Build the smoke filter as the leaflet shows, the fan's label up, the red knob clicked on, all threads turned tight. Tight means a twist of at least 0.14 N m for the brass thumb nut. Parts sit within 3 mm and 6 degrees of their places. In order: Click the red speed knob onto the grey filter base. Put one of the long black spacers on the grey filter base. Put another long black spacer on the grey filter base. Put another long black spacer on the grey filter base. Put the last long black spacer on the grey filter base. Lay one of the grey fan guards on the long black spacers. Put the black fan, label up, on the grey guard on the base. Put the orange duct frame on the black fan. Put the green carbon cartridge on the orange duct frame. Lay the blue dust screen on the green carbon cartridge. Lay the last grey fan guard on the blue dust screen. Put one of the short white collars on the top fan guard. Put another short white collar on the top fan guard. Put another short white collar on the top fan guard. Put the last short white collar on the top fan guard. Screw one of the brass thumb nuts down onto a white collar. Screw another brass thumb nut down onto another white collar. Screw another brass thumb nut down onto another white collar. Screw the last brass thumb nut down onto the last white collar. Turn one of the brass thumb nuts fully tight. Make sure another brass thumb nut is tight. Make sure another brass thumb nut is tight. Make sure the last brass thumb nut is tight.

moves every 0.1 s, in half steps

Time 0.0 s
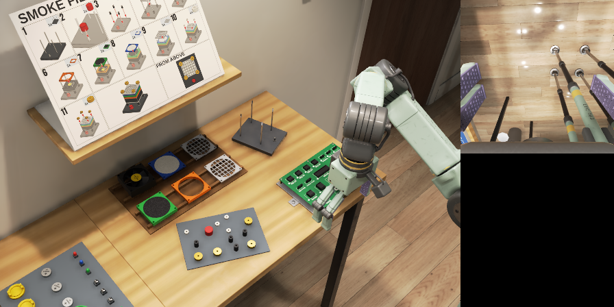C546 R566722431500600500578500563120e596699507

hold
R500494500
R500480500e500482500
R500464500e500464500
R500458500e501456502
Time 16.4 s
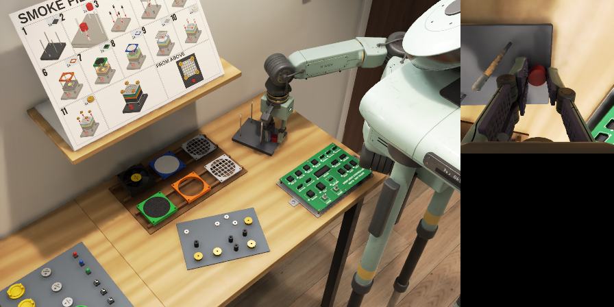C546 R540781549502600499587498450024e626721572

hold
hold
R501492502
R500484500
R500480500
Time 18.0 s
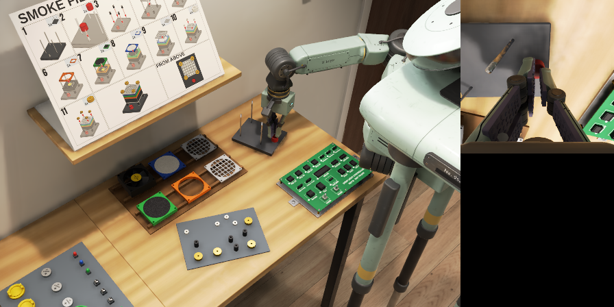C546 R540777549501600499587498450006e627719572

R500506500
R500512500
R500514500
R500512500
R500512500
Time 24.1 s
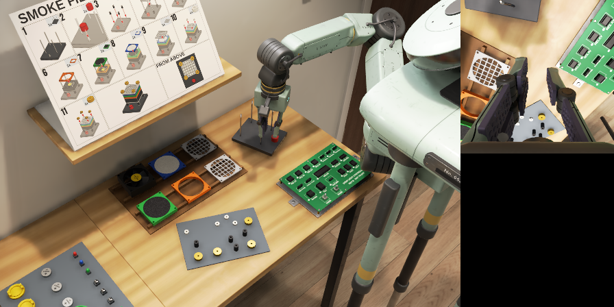C546 R532751520500600501595500468023e606700569

R474510405498486501500e400510502
R472522405497486499500e394514498
R471536403497484499500e394504487
R474544405498480501500e389516481
R474552405498478501500e381536477
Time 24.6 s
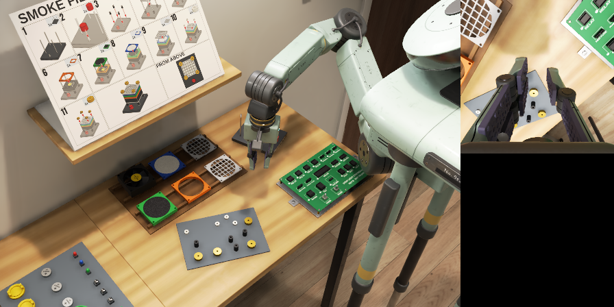C546 R526756498501600500598499480023e579701567

R474556405498478501500e384532468
R474556409498480501500e397516458
R475554408499482503500e402512449
R476552414499482503500
R479546426498486501500
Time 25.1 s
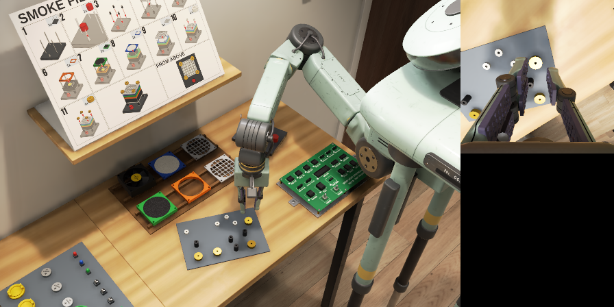C546 R518772471500600500600500500023e551707555

R485536445498490501500
R487526460498492501500
R492514477
hold
hold
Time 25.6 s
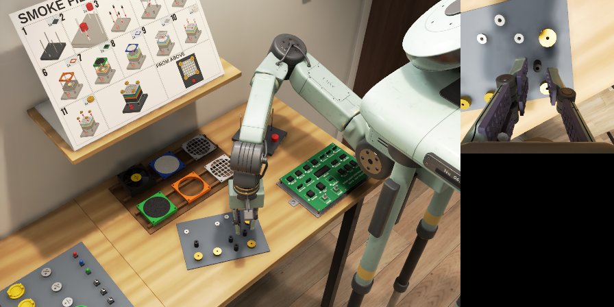C546 R516778462501600500600499506023e541709548

hold
R500512500501498502500
R501522502
R501528502500500500500
R500526500
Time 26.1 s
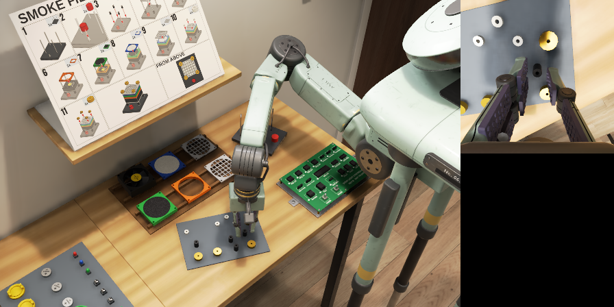C546 R516782462500600500600500506023e541710548

R500522500
R500516500
hold
R500504500
hold
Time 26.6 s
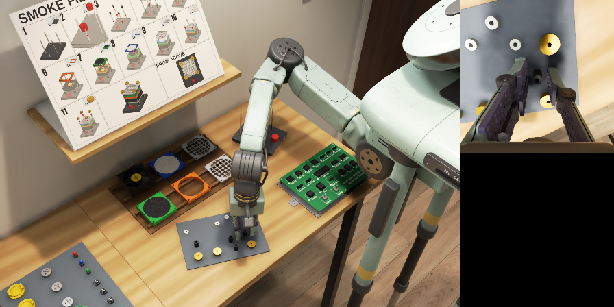C546 R516785462500600500600500506023e540712548

R500500500500500500484
hold
hold
hold
hold
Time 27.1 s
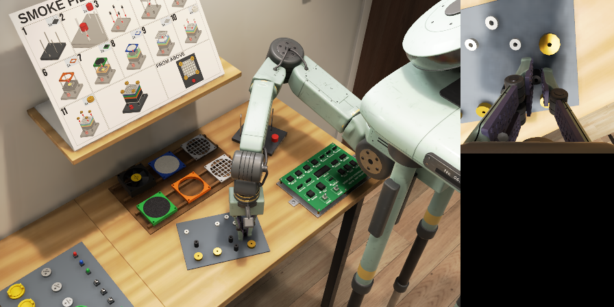C546 R516785462500600500600500506009e540712548

hold
R500490500500500500497
R500472500
R502450506
R505434515
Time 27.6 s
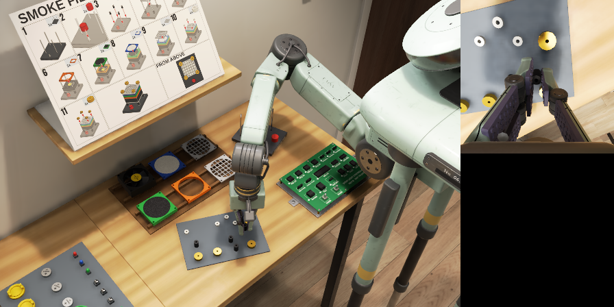C546 R516778463500600500600500506009e542709549

R511436535
R516450556
R521466578
R522472595
R521474604
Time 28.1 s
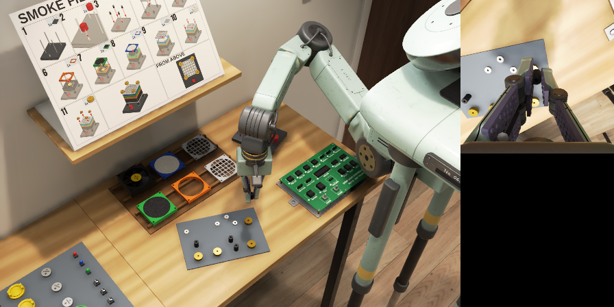C546 R521766481500600499600500506009e559707561

R523474603
R529474603
R539474601
R545476598
R547476597
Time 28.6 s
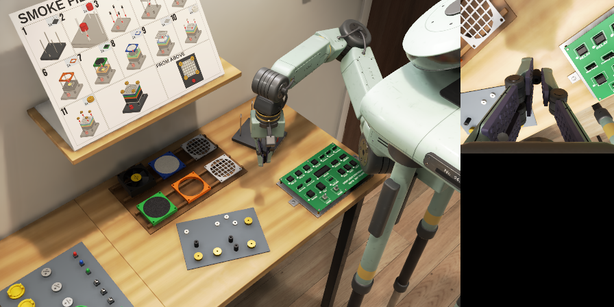C546 R530759508499600499600501506009e588712573

R541476600e617498508
R529476603e610486498
R516478607e595472487
R503480608e569484488
R490484607e540492491
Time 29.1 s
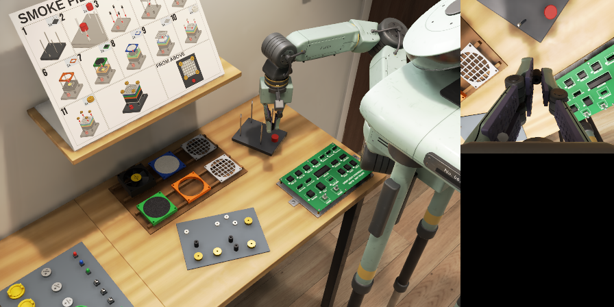C546 R535754535500600499600500506009e615711572

R477488608e524480490
R466492608e506476493
R459498601e483492501
R456502595
R462506582
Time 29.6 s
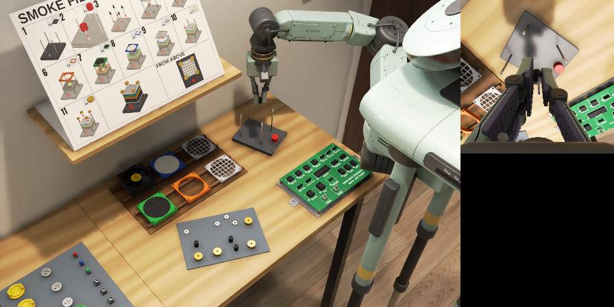C546 R527752559500600499600500506009e615709572

R469504564
R477502543
R486502523
R493502509
hold
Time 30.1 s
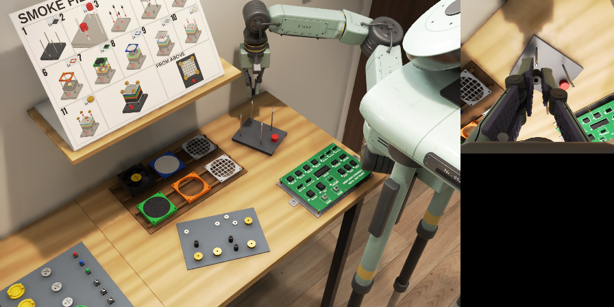C546 R522753569500600500600500506008e611710573

hold
hold
hold
R500512500
R500524500
R500530500
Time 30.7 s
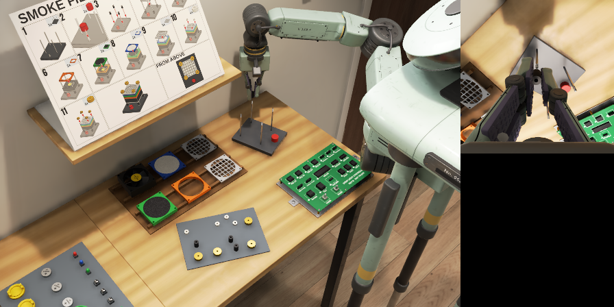C546 R522756569500600500600500506008e611711573

R500524500
R502518499
R500514500
R500516500
R500520500
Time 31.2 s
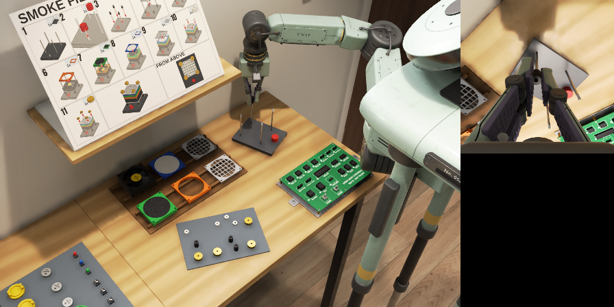C546 R522761569500600500600500506008e611714573

R500530500
R500540500
R500554500
R500564500
R500566500
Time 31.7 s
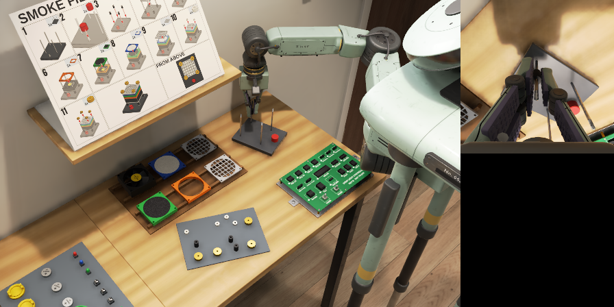C546 R522772569500600500600500506008e612719575

R500558500
R500544500
R500528500
R500512500
R500504500
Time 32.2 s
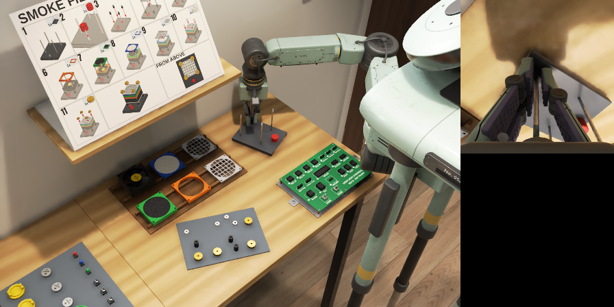C546 R522782569500600500600500506008e612724575

hold
hold
R500500500500500500515
hold
hold
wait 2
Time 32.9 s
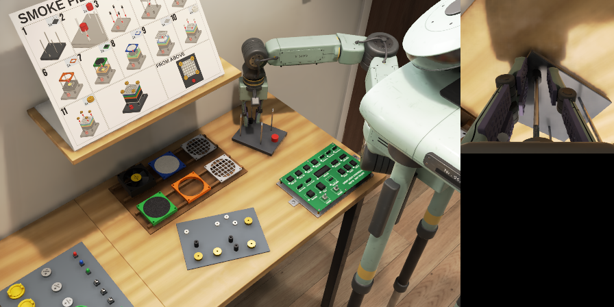C546 R522782569500600500600500506024e612724575

hold
R500490500
R500470500
R500440500
R500412500
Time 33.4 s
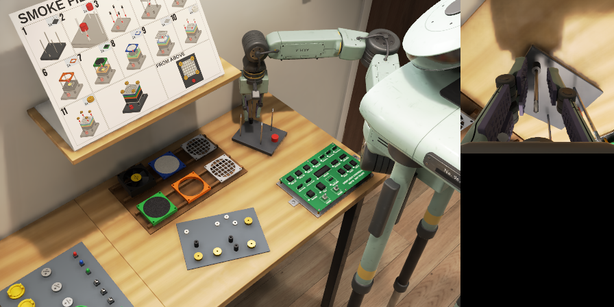C546 R522776569500600500600500506024e612721575

R500396500
R503398497
R509414485
R521440469
R534466448
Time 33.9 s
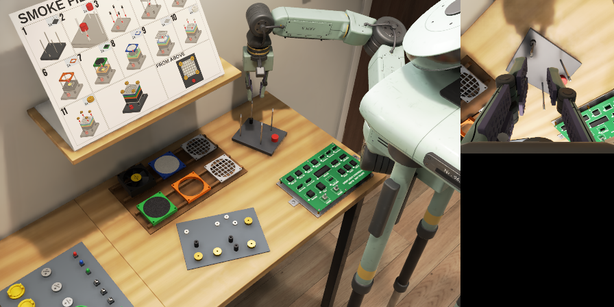C546 R525752565500600500600500506024e613710572

R546486425500502500500
R546498406
R537502395
R526506389499502498500
R518512385497504499500
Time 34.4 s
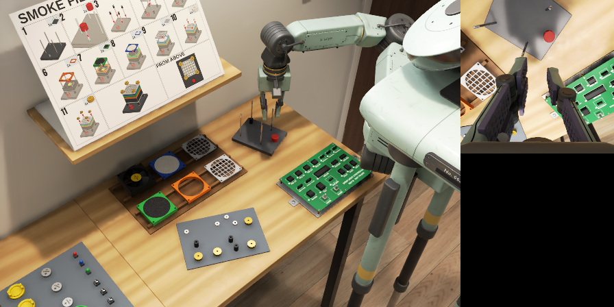C546 R535752539500600501600500504024e619706570

R507518386
R496524386497502499500
R483526385e417488505
R470528391498502501500e393502505
R460530393498502501500e373516503
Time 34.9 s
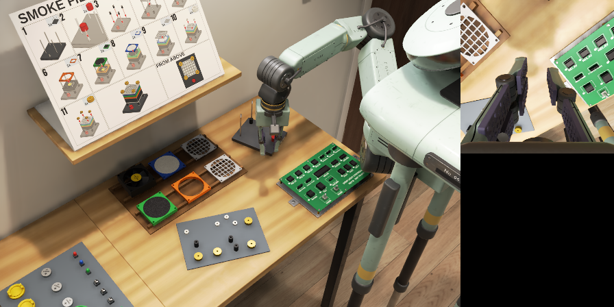C546 R531758511500600501600500502024e602701570

R454528398498504501500e364518494
R453528396e367508479
R461528395498502501500e367518470
R467530390e371516458
R472528395498502501500e386504447
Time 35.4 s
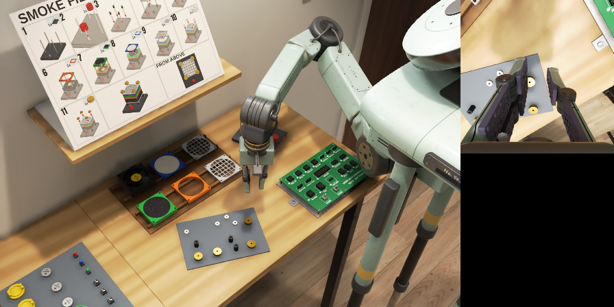C546 R521766483500600501600500500024e567705564

R469530398497502503500e401494443
R462536403492502508500
R454540415490502511500
R452540429490502511500
R456534449
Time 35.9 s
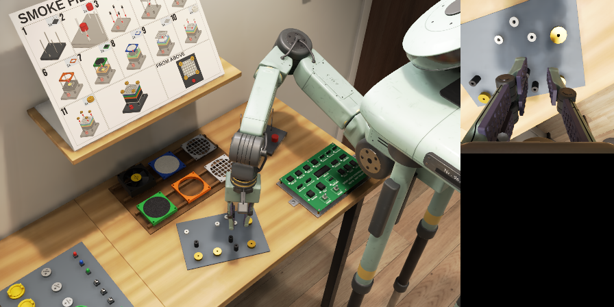C546 R512774462495600496600505498024e545706550

R469524468
R479514481
hold
hold
hold
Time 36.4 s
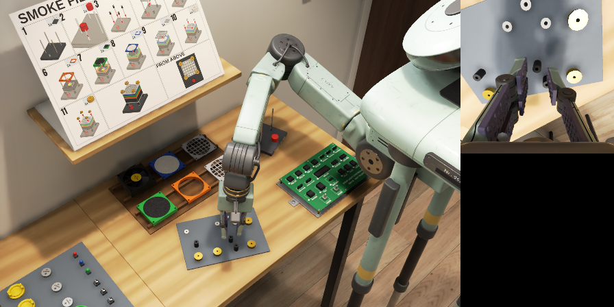C546 R507778458494600495600506498024e540707546

R499514498500502500500
R497528497
R497534497501500497500
R499528498503500497500
R499518498505500496500
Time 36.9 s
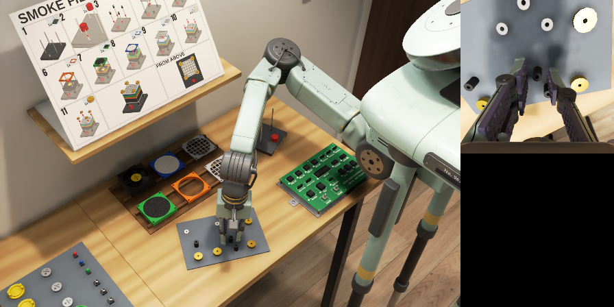C546 R507784457496600496600504498024e538710545

R499510498508500492500
R499506498506500493500
R498504501505500496500
R500502500
hold
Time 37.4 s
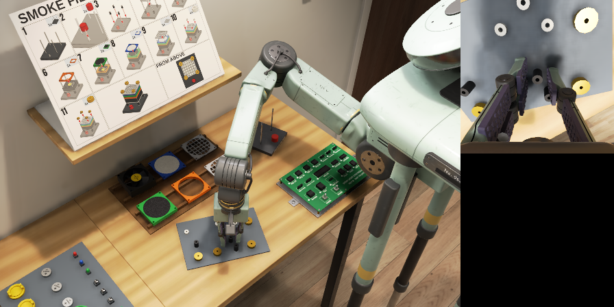C546 R506785457500600500600500498024e535710541

hold
R500500500500500500484
hold
hold
hold
hold
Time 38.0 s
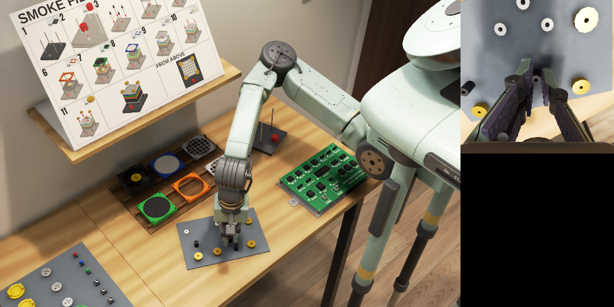C546 R506785457500600500600500498009e535710541

hold
R500500500498500501500
R501496502497500503497
R501490502494500507500
R503480501490500511500
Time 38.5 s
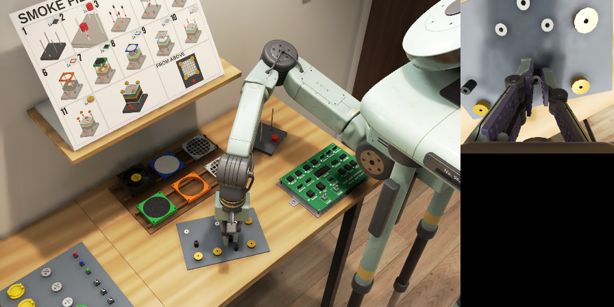C546 R507785457498600499600502498009e536710543

R504468505488500512500
R510446509494500507500
R519432518503500497500
R535438535509500490500e528474514
R548454555511500486500e528510529
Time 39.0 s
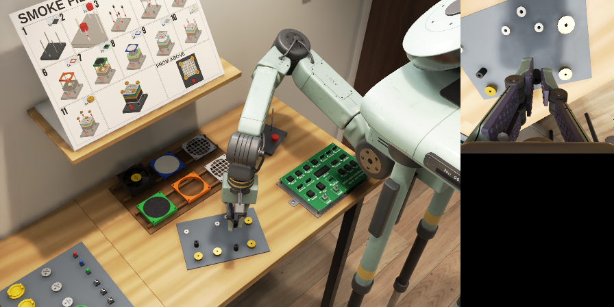C546 R511771461495600496600505498009e544705549

R549466579509500490500e550522550
R541470594506500493500e572518560
R532470604
R525470607
R525472609e613500554
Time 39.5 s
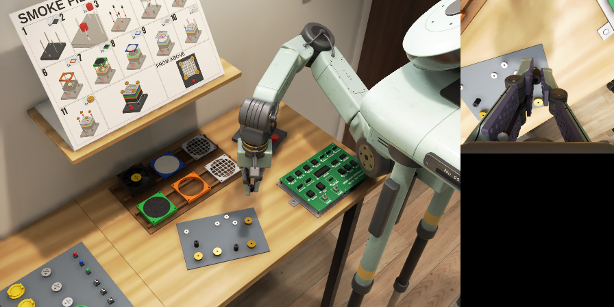C546 R520763482499600500600501498009e564709564

R532472608e618502547
R541472604
R545474598
R544476601e619504518
R540478602e625480502
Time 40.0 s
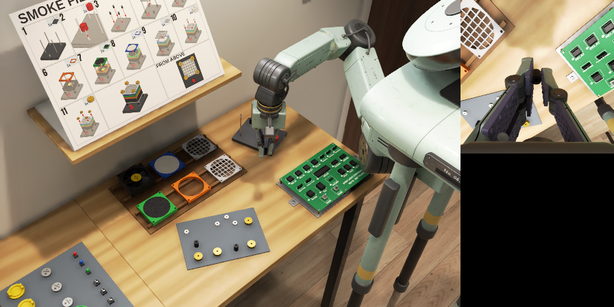C546 R531755512499600500600501498009e595712573

R529480607e610488498
R515488609e588492492
R493496610e561486491
R476498604e526492495
R453498592
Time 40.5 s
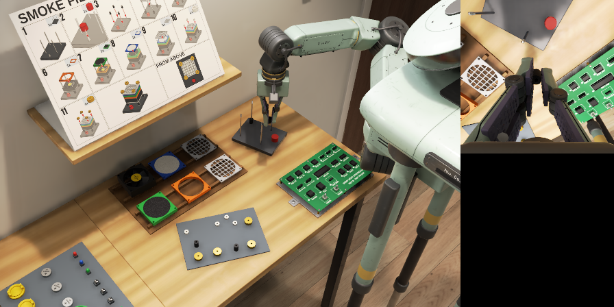C546 R533752539500600499600500498009e615709572

R433502577
R425504552
R425504537
R440504522
R459504511
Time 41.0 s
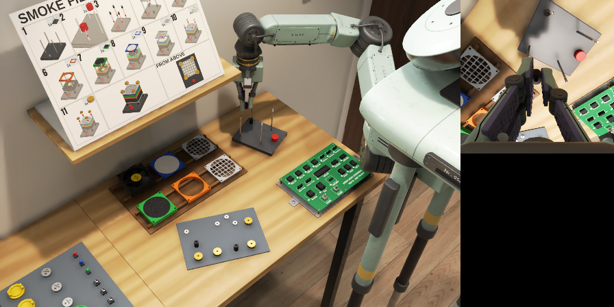C546 R516753553501600500600499498009e602710573

R480502504
R492500501
hold
hold
hold
hold
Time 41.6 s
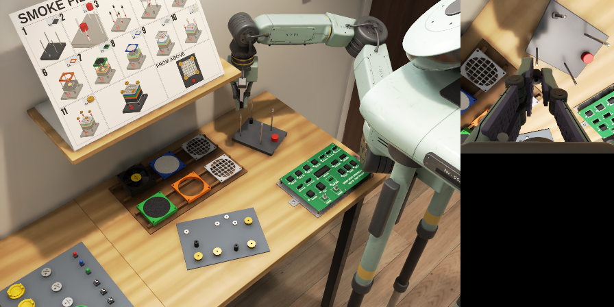C546 R513753554500600500600500498009e600710573

R500514500
R500526500501500502500
R500528500
R502524499
R502518499
